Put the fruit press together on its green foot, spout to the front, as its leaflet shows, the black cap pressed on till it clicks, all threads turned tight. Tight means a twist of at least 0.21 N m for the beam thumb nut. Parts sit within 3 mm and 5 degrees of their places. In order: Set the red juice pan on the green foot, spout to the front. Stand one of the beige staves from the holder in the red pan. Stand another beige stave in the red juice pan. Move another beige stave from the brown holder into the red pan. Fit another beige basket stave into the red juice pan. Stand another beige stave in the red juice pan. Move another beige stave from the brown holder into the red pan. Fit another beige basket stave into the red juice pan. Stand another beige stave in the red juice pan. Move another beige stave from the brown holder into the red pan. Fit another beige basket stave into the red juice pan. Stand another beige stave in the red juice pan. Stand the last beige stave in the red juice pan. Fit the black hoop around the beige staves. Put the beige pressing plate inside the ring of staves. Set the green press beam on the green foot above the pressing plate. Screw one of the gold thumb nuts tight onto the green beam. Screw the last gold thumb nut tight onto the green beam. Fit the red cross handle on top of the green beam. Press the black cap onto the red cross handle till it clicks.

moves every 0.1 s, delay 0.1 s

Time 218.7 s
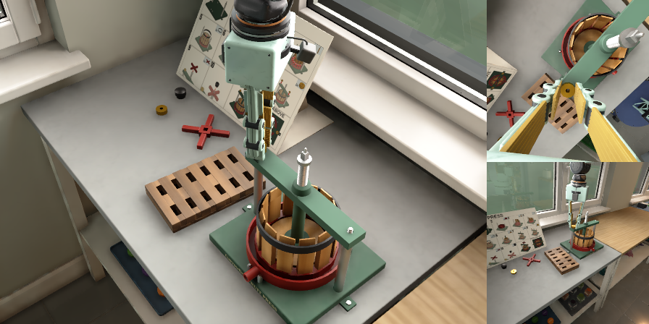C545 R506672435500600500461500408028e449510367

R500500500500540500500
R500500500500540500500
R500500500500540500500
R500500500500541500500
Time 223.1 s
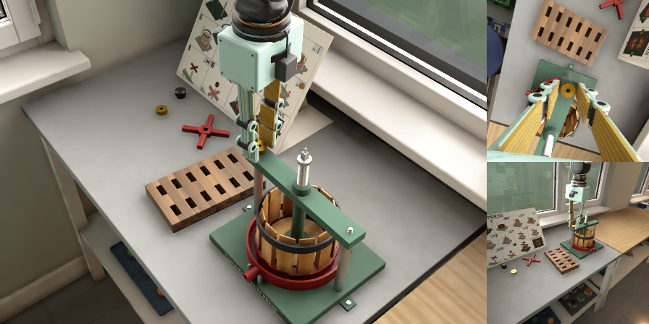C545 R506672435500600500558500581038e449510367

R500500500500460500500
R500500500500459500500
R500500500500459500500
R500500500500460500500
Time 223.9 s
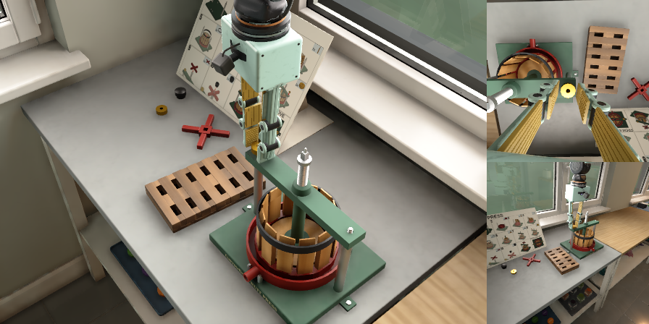C545 R506672435500600500449500586038e449510367

R500500500500541500500
R500500500500543500500
R500500500500542500500
R500500500500541500500
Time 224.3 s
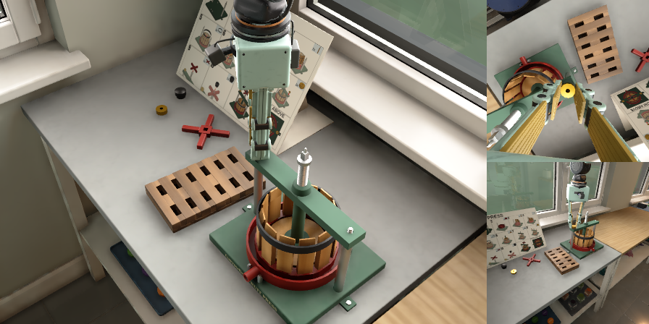C545 R506673435500600500500500600028e449510367

R500499500500541500500
R500499500500541500500
R500499500500541500500
R500499500500541500500
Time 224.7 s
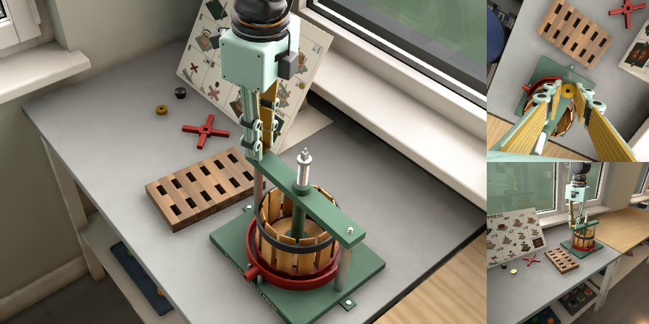C545 R506673435500600500558500581028e449510367

R500499500500541500500
R500499500500542500500
R500499500500542500500
R500499500500541500500
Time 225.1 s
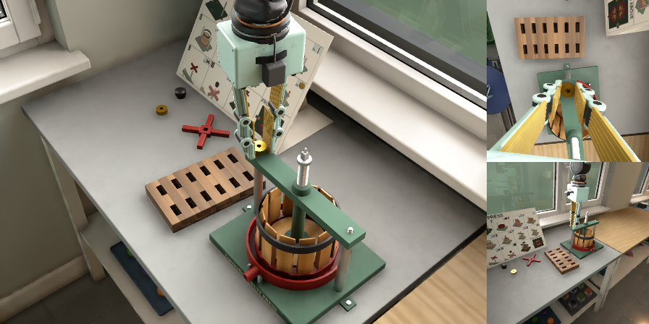C545 R506673435500600500595500532028e449510367

R500499500500541500500
R500499500500541500500
R500499500500541500500
R500500500500541500500
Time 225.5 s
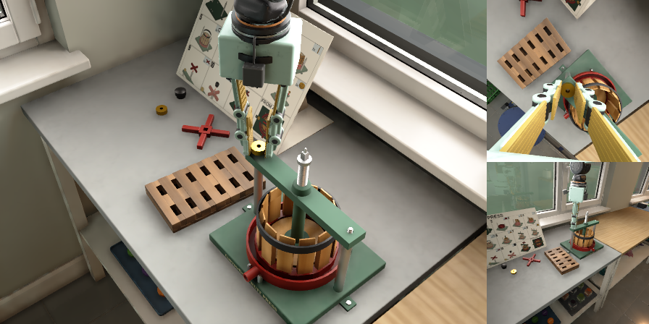C545 R506673435500600500596500471028e449510367

R500500500500541500500
R500499500500541500500
R500499500500541500500
R500499500500540500500
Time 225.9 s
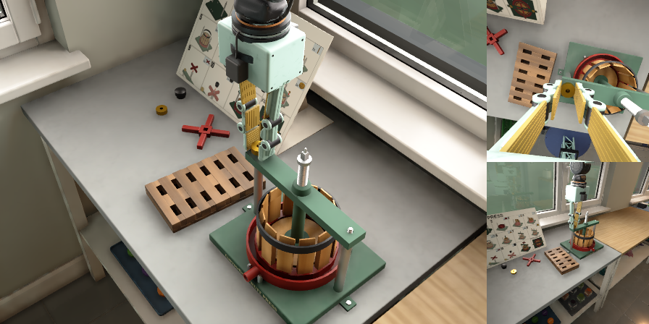C545 R506673435500600500567500426028e449510367

R500499500500526500500
R500499500500509500500
hold
hold
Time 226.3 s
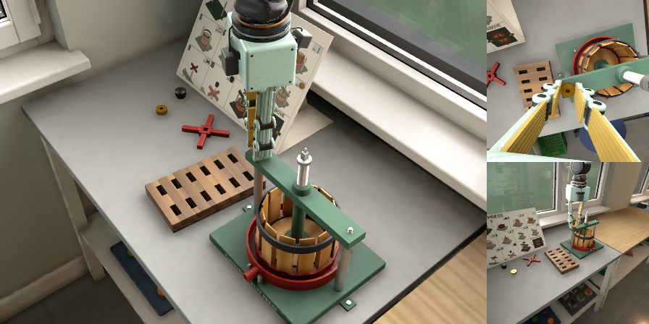C545 R506673435500600500527500404028e449510367

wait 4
R500498500500512500500
R500498500500524500500
R500498500500528500500
R500500500500500500500
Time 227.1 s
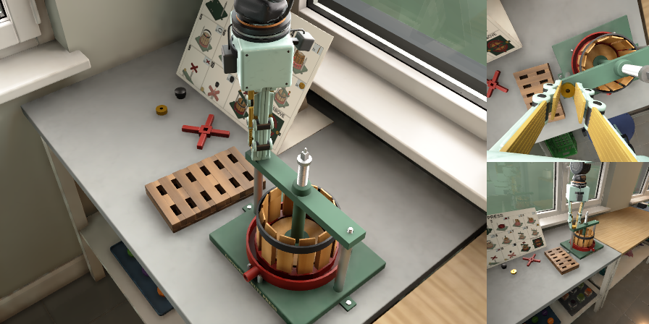C545 R506673435500600500510500401028e449510367

R500500500500489500490
R500499500500495500490
R500499500500500500490
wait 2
R500498500500508500500
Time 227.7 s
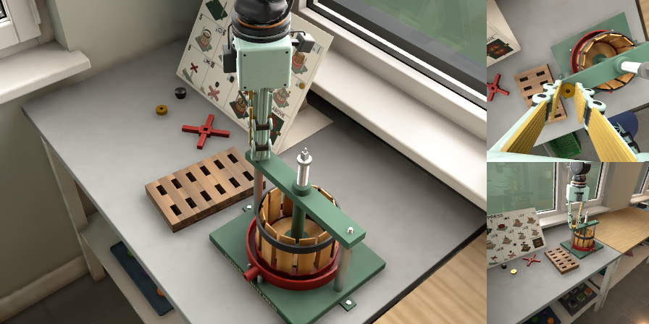C545 R506673435500600500510500401028e449510368

R500497500500520500500
R500497499500529500500
R499497499500532500500
R500497500500531500500
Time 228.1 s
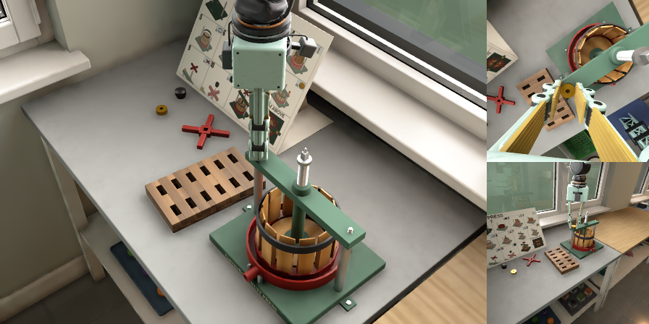C545 R506673435500600500486500401029e450510367

R501497500501531500500
R501497499501531500500
R500497499500530500500
R499497500498522500500
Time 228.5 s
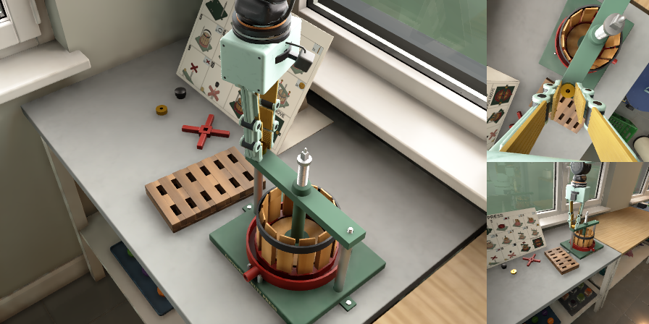C545 R506673435500600501443501418028e450509367

hold
R499497501500503500500
hold
R500500500500500500500
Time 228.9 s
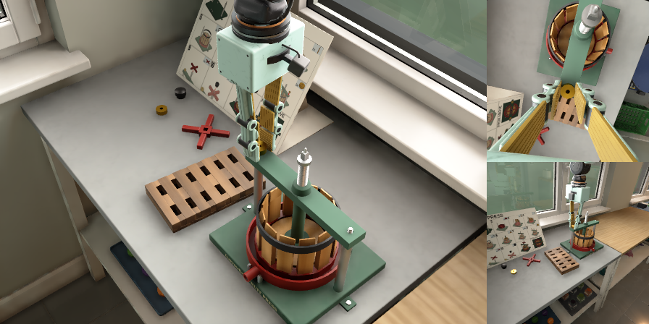C545 R506673435500600500428500430028e449510367

hold
hold
hold
hold
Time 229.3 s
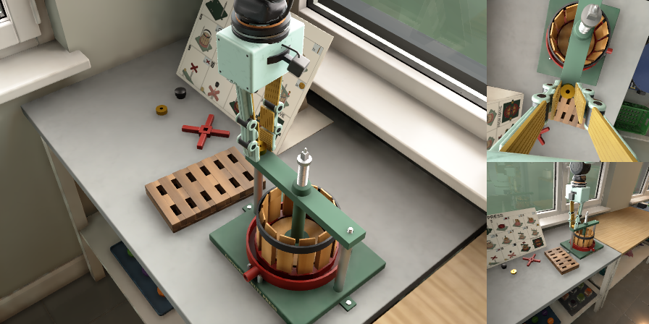C545 R506673435500600500428500431028e449510368

R499500500500500500514
hold
hold
hold
R500495500
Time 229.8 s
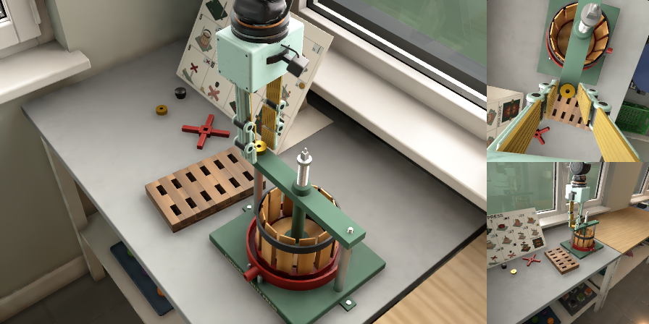C545 R506673435500600500428500431043e449510368

R500486501
R497480504501498501500
R493484510500493501500
R487492519500487500506
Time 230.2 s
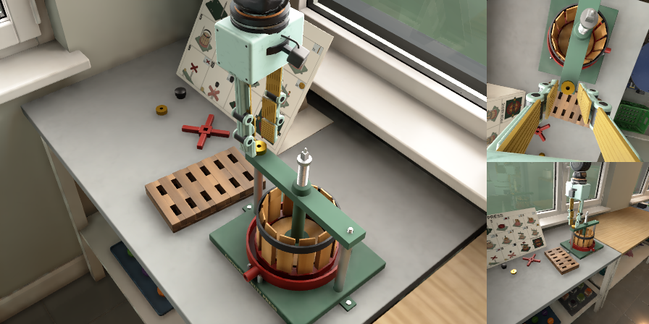C545 R506669435500600500428500430043e448507366

R481498530500480500500
R474503538500474500500
R470509544500470500500
R467513548500468500500
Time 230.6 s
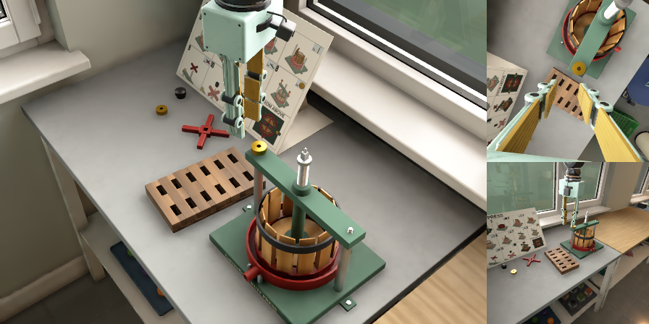C545 R499665445500600500447500416046e443509372

R467514549501467500500
R468518549501467500500
R468520547501467501500
R468523547502467501500
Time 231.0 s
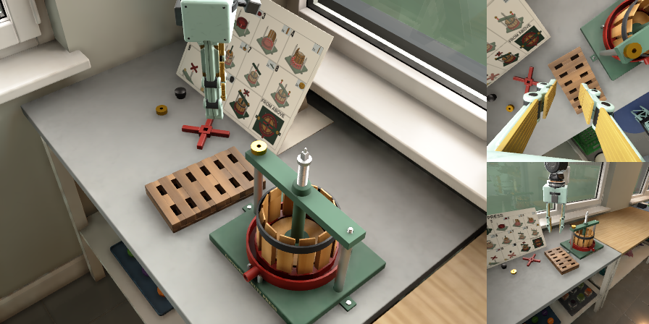C545 R483672468500600499498499400049e437517386

R469525547502468501500
R469526546502469500500
R470529545502470500500
R471531544502470500500
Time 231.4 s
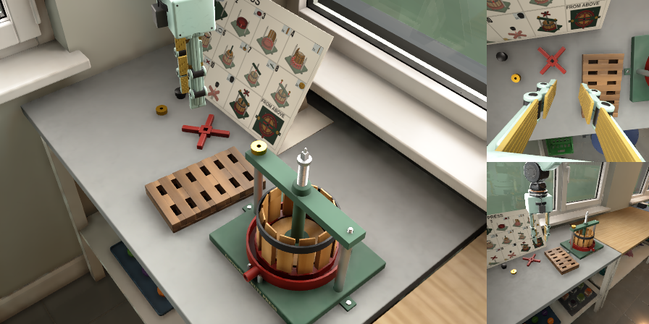C545 R469682488500600498545498411049e431530401

R472533544503470501500
R472534542503471501500
R473535541503472500500
R475535538502475500500
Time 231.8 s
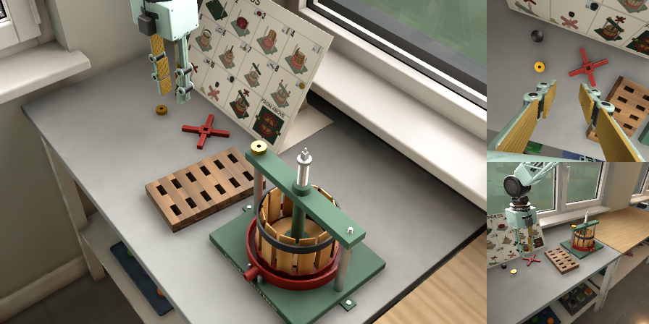C545 R458694504500600498576499435049e425546415

R479534532502478500500
R484529524503483500500
R490523516503490500500
R496516509502495500500
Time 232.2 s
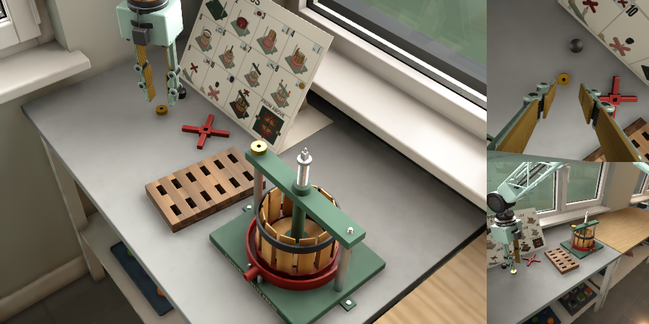C545 R447710520500600498595499469049e420562426

R500508503
R500502500502500501500
hold
hold
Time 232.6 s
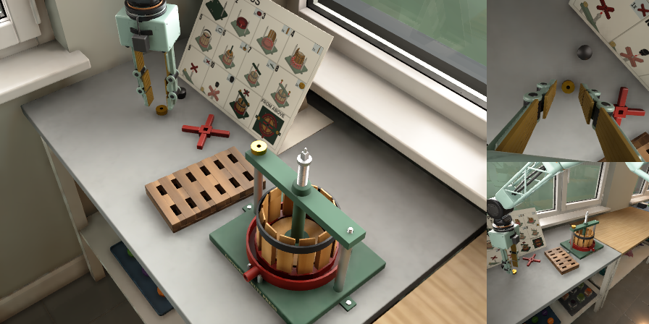C545 R446714522500600499596500474049e419565428

R501506500
R501512499
R501515499
R500512499
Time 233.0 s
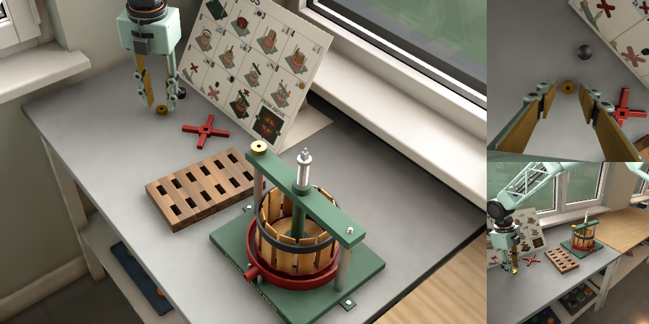C545 R446717522500600500596500474049e420566428

R500507500
R500504500500500499470
hold
hold
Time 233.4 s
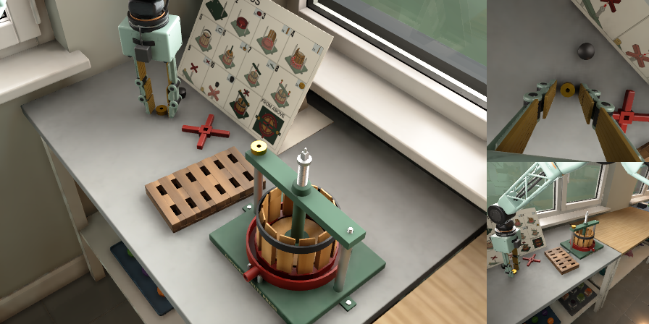C545 R446721522500600500596500473049e420568429

hold
hold
hold
R501498500
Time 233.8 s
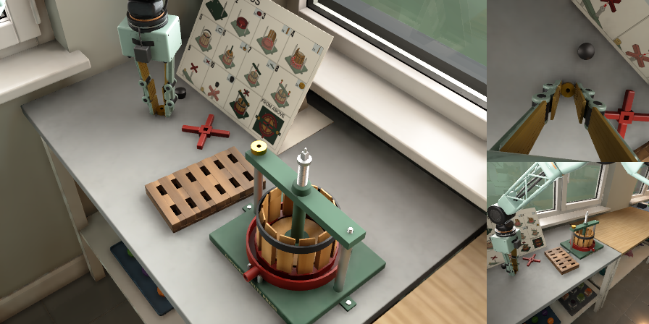C545 R446721522500600500596500473028e420568429

R502489497500499500500
R505477492500497500500
R511465483500493501500
R517461473500488501500
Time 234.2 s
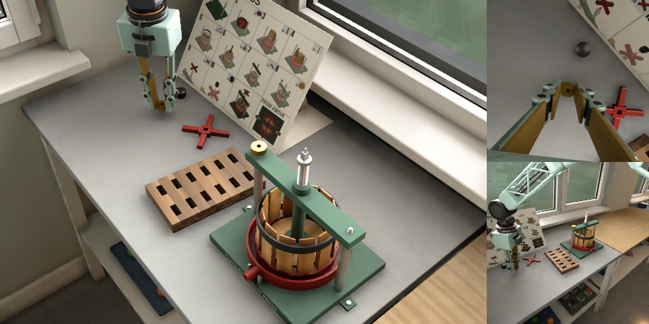C545 R447714519501600501597499477028e420564427

R523458466499485501500
R525457462498483500500
R526457460498482500500
R526458460498482500500
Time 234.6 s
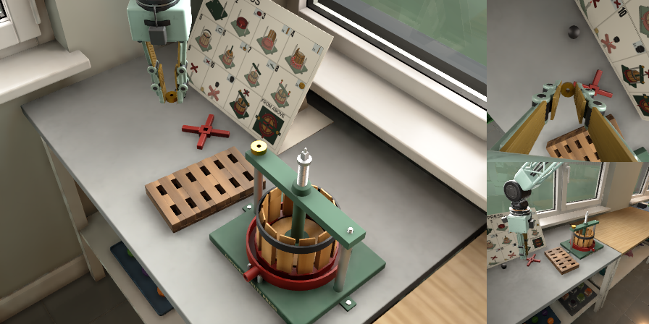C545 R457696505500600502600500500028e425545415

R526457460497482500500
R526458460497482500500
R527459459497482500500
R528460458498482500500
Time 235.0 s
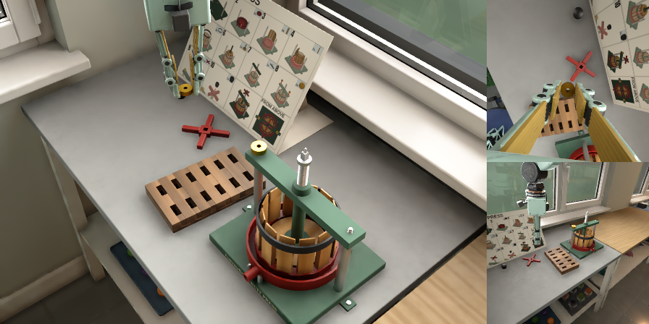C545 R467680490500600502597499524028e429527400

R528462457498481500500
R529463456497480500500
R530466455497480500500
R531470454498480500500
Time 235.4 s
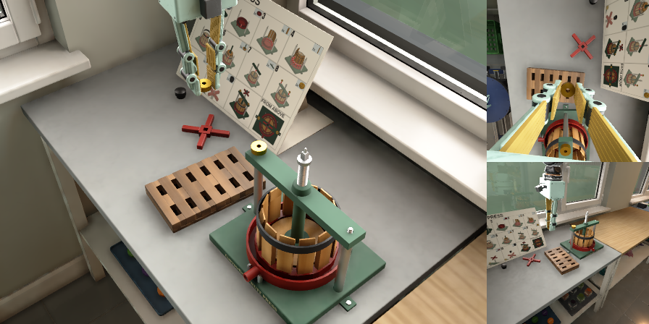C545 R479664472500600502586499550028e433513383

R531473451498479500500
R532474451498478499500
R533478450498477499500
R534481449498477500500
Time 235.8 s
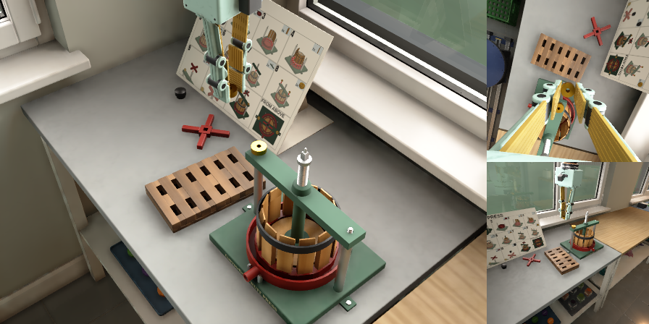C545 R494650449500600502563498577028e437503368

R535485448498477500500
R535487448498477499500
R535490447498476499500
R535493447498476499500
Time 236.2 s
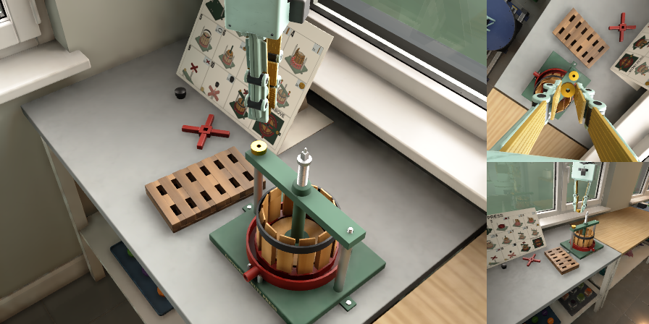C545 R509644427500600502533498594028e441497353

R536497446498476499500
R536499446498476499500
R535504447498477499500
R533511449498478499500
